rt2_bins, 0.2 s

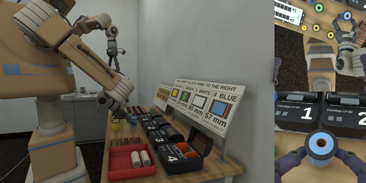R 412 -126 62, 71 -13 -69, -25 -97 -8, 40, tips 0 -28 146, 0 28 146. L 347 -2 363, 0 0 -100, 0 -100 0, 126, tips 0 75 146, 0 -74 147. Base. Camera 46 -743 367, 54 83 -16, 84 -54 -1

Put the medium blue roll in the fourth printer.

0 132 85 147 176 135 104 204 128 128 128 128 128 128 128 127 128 128 128 128 0 128 128 128 128 128 128 128 128 128
